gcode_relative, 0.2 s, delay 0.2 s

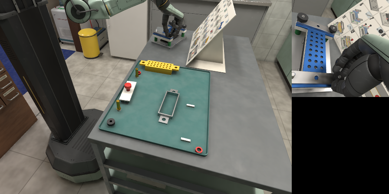R 507 356 970, 0 0 -100, 72 69 0, 16, tips 18 36 149, 31 69 150, 8 73 150, -13 50 70. Camera 704 -603 1370, -24 69 -68, 94 34 1

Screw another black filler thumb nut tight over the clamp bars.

G91 G1 X0.4 Y-0.4 Z-0.1 A0.1 B0.1 C-8.4 S0.2
M100 (ring) 0.0 0.8 -1.0
